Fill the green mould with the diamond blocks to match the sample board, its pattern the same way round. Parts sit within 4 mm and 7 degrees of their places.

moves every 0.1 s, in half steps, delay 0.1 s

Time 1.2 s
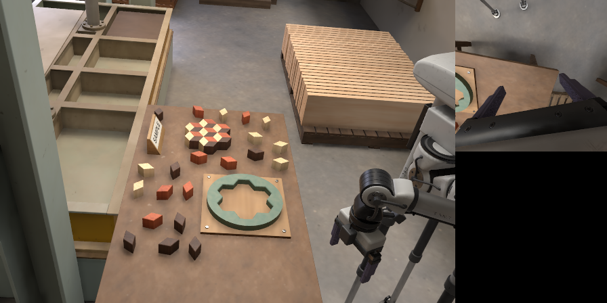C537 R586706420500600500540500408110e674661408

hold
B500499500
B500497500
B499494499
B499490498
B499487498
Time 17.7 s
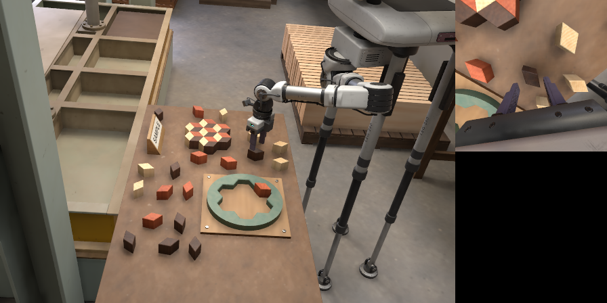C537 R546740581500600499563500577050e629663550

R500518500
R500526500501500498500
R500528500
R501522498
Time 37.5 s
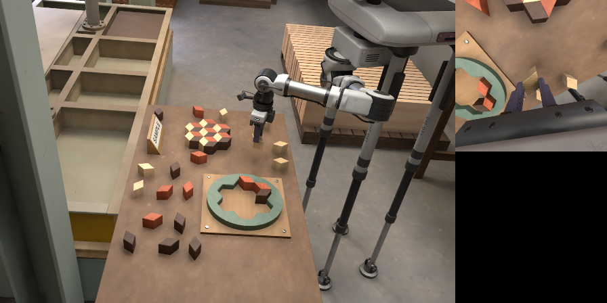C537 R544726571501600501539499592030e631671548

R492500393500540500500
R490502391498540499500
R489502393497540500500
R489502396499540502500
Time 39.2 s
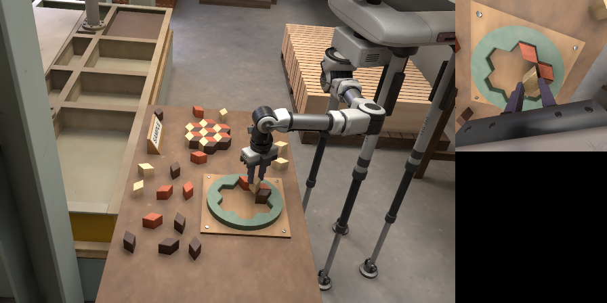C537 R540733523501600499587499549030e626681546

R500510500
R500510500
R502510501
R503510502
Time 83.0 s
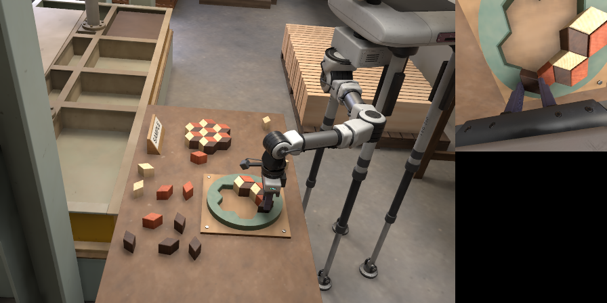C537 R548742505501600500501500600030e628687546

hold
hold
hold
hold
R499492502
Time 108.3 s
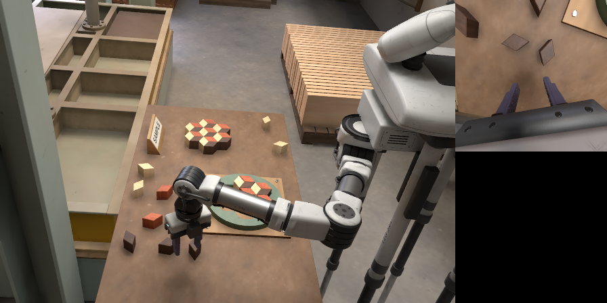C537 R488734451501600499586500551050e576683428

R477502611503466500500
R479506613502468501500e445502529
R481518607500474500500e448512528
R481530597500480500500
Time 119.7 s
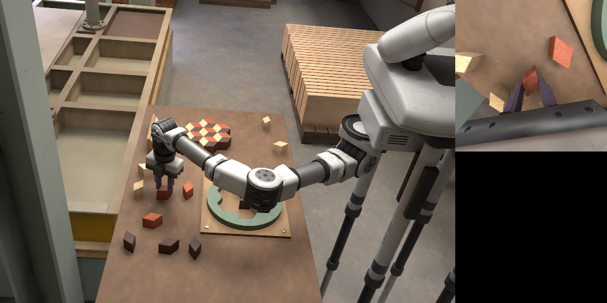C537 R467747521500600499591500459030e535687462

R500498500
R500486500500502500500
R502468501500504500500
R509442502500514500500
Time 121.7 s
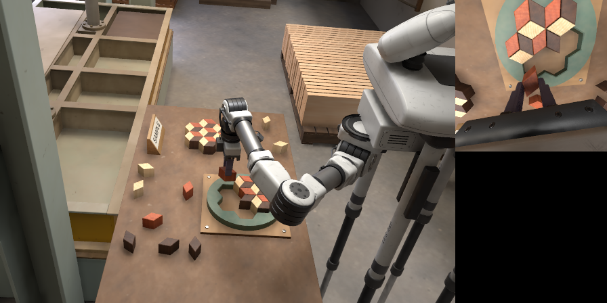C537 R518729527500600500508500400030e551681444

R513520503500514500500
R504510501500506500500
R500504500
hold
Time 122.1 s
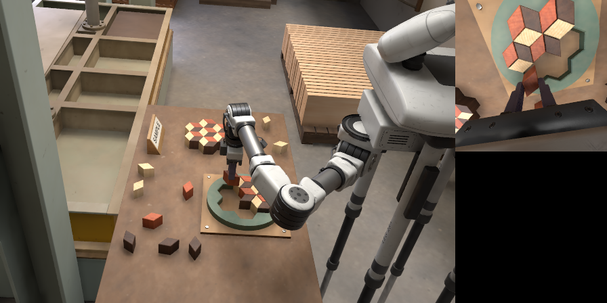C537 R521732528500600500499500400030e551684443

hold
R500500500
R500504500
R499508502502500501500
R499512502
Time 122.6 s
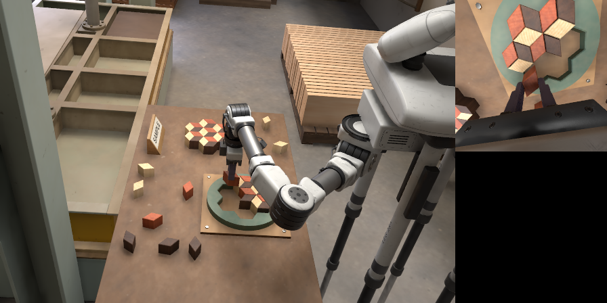C537 R520733528500600500499500400030e551685443

R502512501
R502512501
R502510501
R503510502
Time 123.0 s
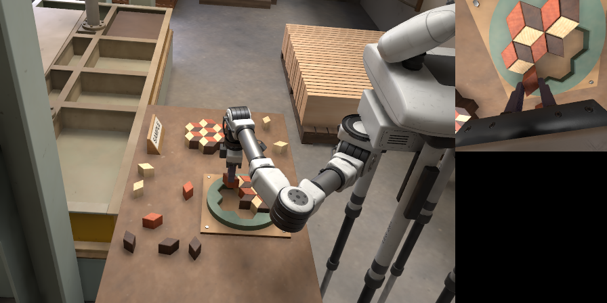C537 R521735528500600501499501400030e551686443

R504510501
R504510501
R504510501
R502512501
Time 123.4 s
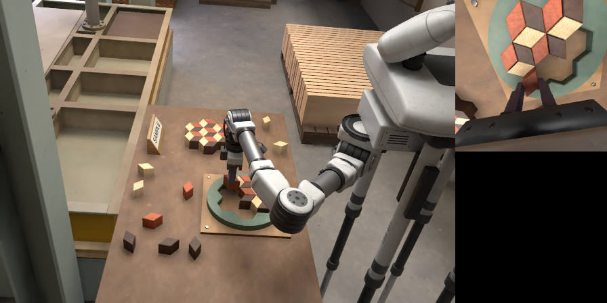C537 R521738528500600501499501400030e551687443

R500512500
R500512500
R500510500
R498510499
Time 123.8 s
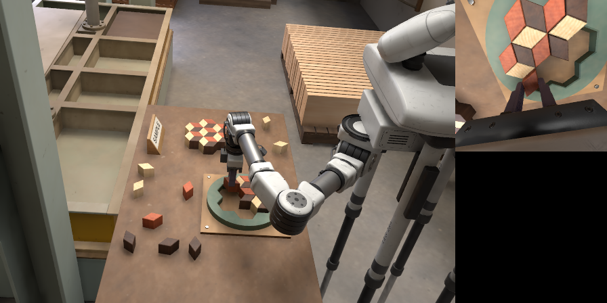C537 R522740528500600501499501400030e551688443

R500510497
R500508497
R500504497499500502510
R500502500
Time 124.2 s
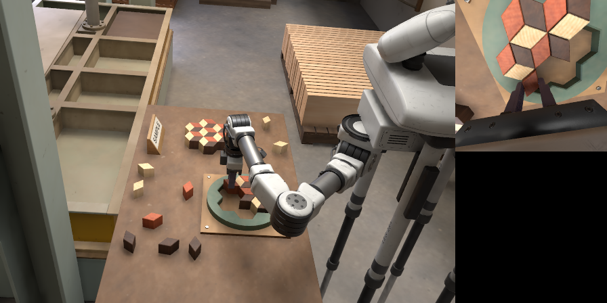C537 R522742528500600501499501400030e552689443

hold
hold
hold
hold
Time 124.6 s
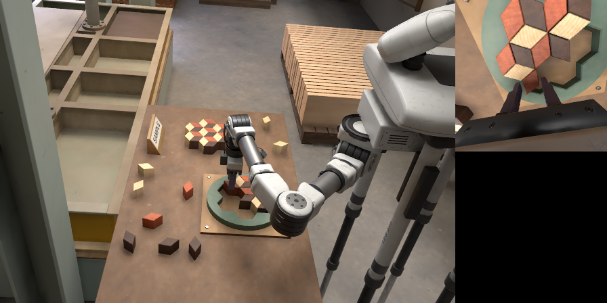C537 R522742528499600500499500400040e551689443

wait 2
R500492500
R502480507
R510468526500496500500
R518462549500492500510
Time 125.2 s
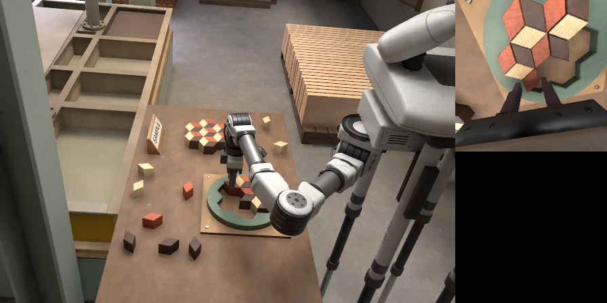C537 R522740528499600500499500400040e551688443

R527472576500486500500e446482554
R533486598500482500500
R537498606501480498500
R538500608501478498500
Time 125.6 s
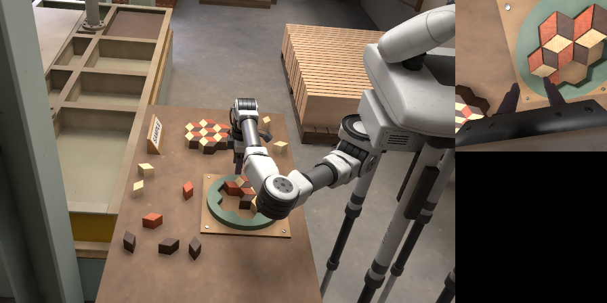C537 R527735543499600500508500400050e541684454

R540500609500476500500
R540500609500476500500
R538500608501476498500
R538500608503476500500
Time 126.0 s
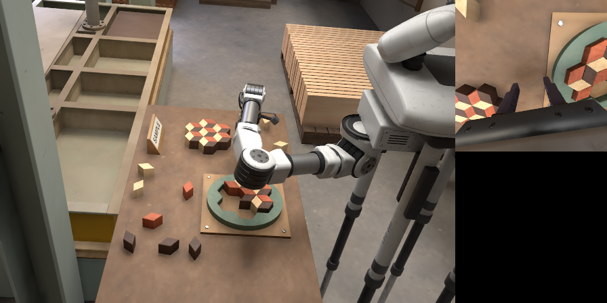C537 R535735565499600499524499403050e528679476

R538500608502476501500
R540500609500476500500
R538500608500476500500
R538500608503476500500e495498615
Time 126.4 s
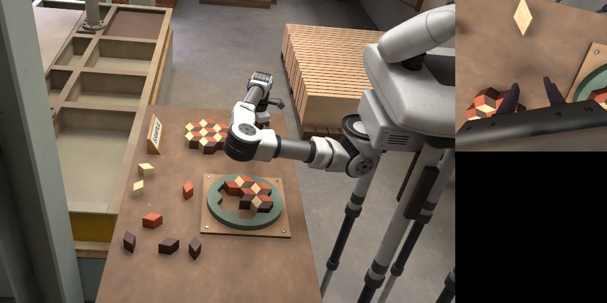C537 R543735588500600499541499409050e522676501

R540500606503476500500e502502612
R540500606501476498500e511500614
R538500608500478500500e519498613
R540504606502478501500
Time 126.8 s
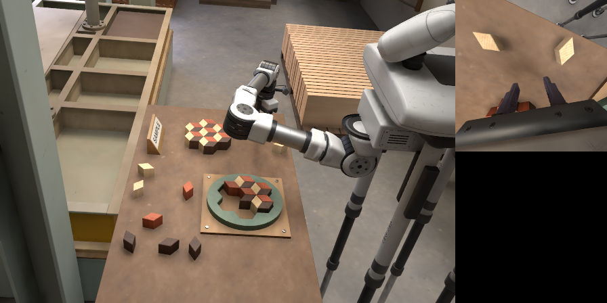C537 R552735610500600499557499418050e522675525

R536514601502482501500
R532522590502486501500
R521524564
R512518534501496498500
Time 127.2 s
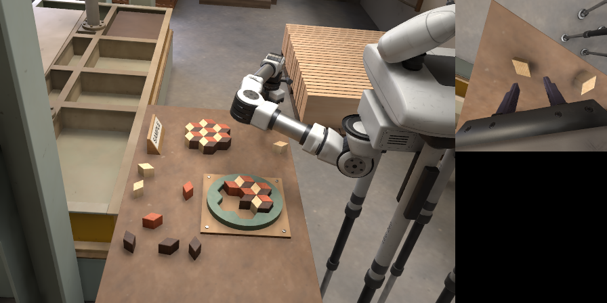C537 R559737631500600499567499426050e528676547

R503510512
hold
hold
hold
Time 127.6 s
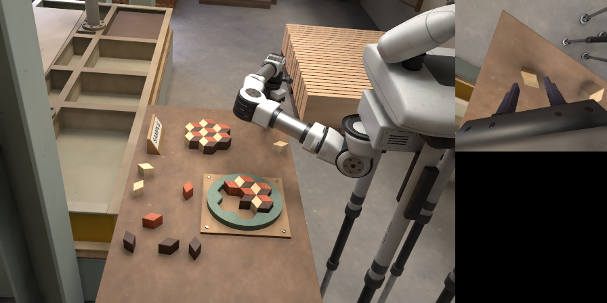C537 R561740636500600499569499427050e530678551

R498510499
R497520500
R497528500500502500500
R497528500
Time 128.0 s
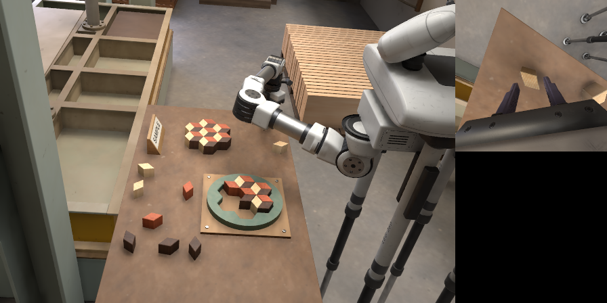C537 R561743636500600499569499427050e530679551

R498522499
R498512499
R500506500
hold
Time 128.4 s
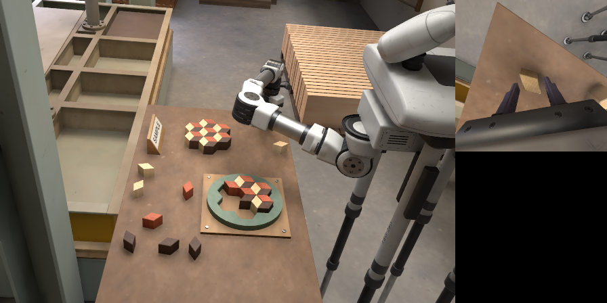C537 R560746635500600499568499427050e529681551

hold
R500500500499500502460
R500500500499500502460
R500500500500500500460
hold
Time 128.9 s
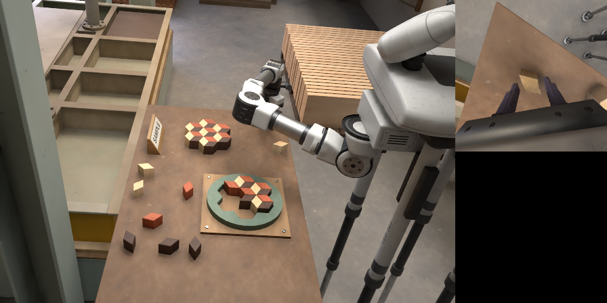C537 R560747635500600499568499427050e530681552

hold
hold
hold
R500500500500500500460
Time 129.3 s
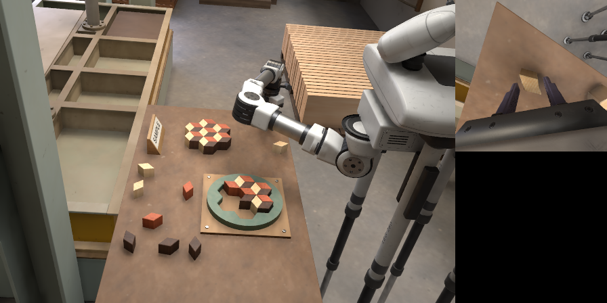C537 R560747635500600499568499427046e530681551

R500500500500500500469
hold
R500496500
R500484500
R500468497
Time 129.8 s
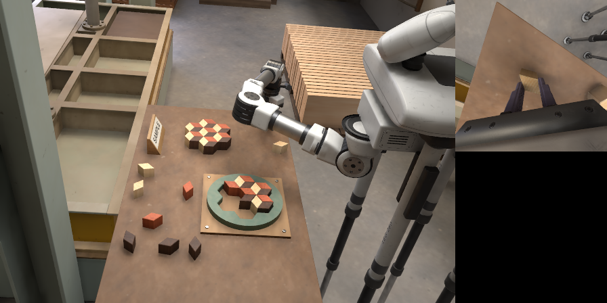C537 R560747635500600499568499427030e530681551

R497442488500498500500
R492422474
R486420449500496500500
R482436428500494500500
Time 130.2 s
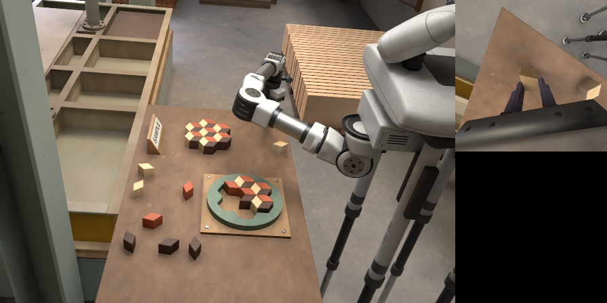C537 R560736633500600499569500427030e529675548

R475462408500494500500
R471486397500494500500
R470498391498492499500
R468502390498492499500
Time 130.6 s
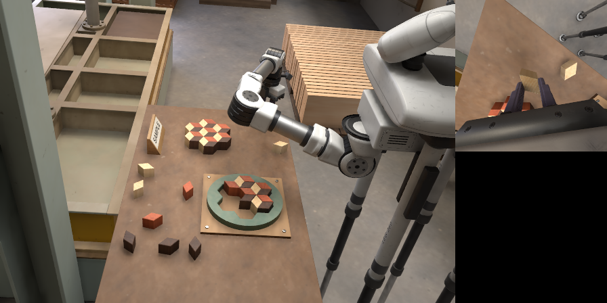C537 R555726615499600500572501430030e524670530

R468502390498492499500
R470502388498492499500e499510383
R470500388497492500500
R470500388499494502500
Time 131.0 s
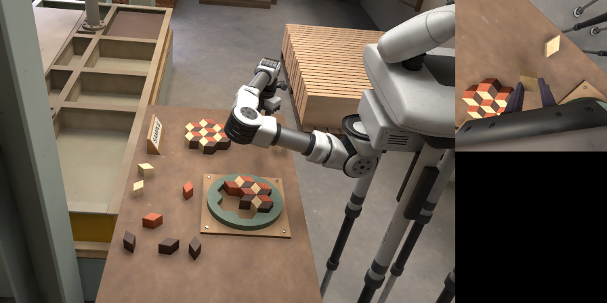C537 R548726592500600500576500434030e522670506

R468500390500494500500
R470502388498492499500
R470502388498492499500
R468500390498492499500
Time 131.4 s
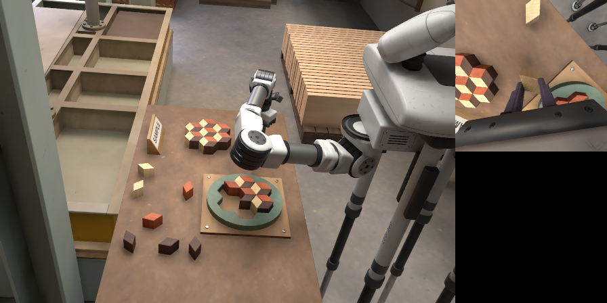C537 R542726569500600500579500438030e527672480

R468500390500492500500
R470500388500492500500
R470500388497494500500
R470500391497494500500
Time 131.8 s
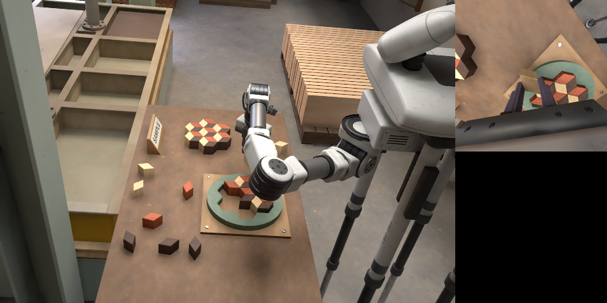C537 R535726546500600500582500443030e540676456

R470502394498492499500
R473506401500492500500
R476518416
R483528437499496502500
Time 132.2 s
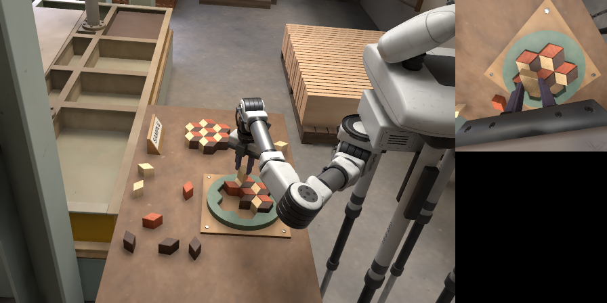C537 R529727524500600500585500447030e557681439

R489528461
R496520482
hold
R498502499
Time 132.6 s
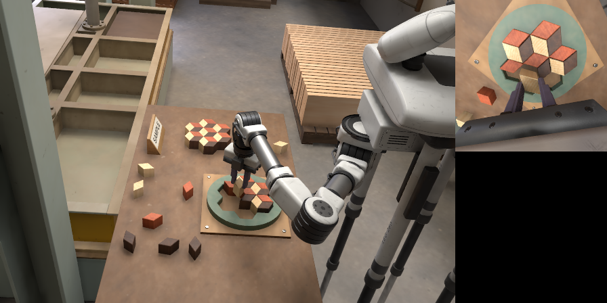C537 R527732515500600500586500449030e564686434

hold
R500500500
hold
R500504500
R499510502500500497500
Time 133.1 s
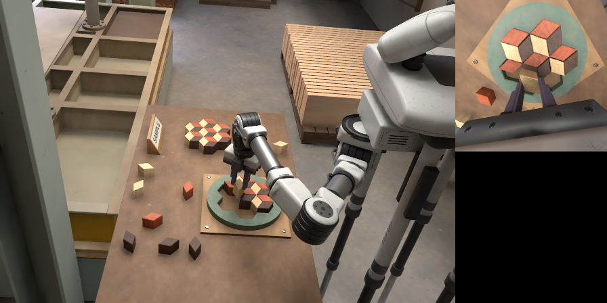C537 R527732515499600500586500449030e564686434

R499512502
R500512500
R500512500
R502512501
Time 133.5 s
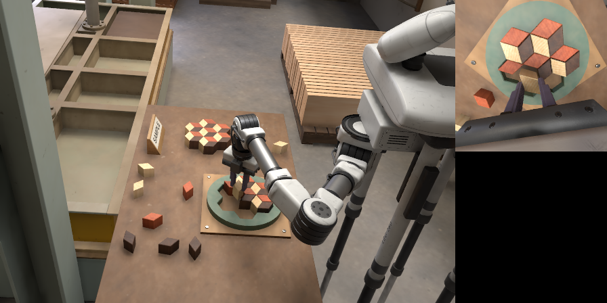C537 R526734515501600500586499449030e564687434

R502510501
R503510502
R505508504
R506508505
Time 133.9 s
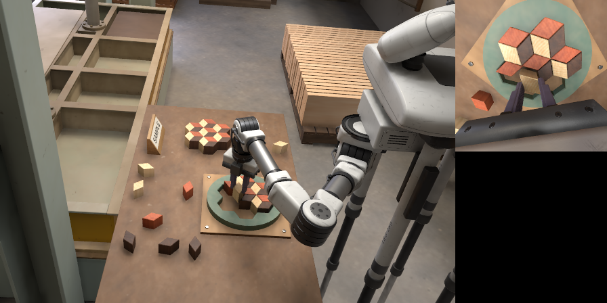C537 R527737515501600500586499449030e564688434

R506510505
R506510505
R503510502
R502510501
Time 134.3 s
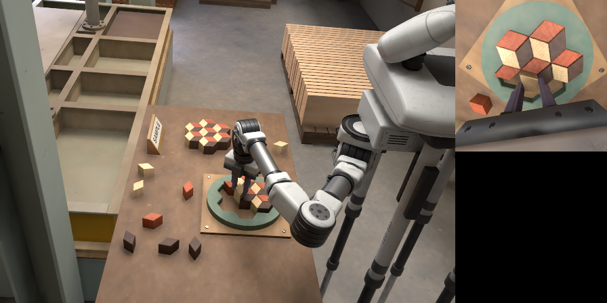C537 R528739516501600500586499448030e563689434

R498512499
R497512498
R497510498
hold
